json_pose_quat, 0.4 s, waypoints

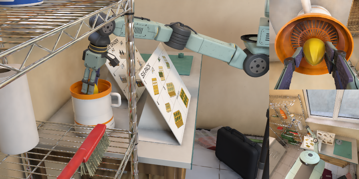R 778 446 183, 26 2 -97, -9 100 0, 49. Base. Camera 234 1288 602, 37 -84 -40, -92 -39 -3
{"arm": {"position": [0.778, 0.446, 0.183], "rotation": [0.131, -0.042, 0.990, 0.006], "gripper": 0.049}, "base": [0.000, 0.000, 0.000]}

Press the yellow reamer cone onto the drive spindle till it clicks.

{"arm": {"position": [0.778, 0.446, 0.165], "rotation": [0.130, -0.040, 0.991, 0.006], "gripper": 0.040}}
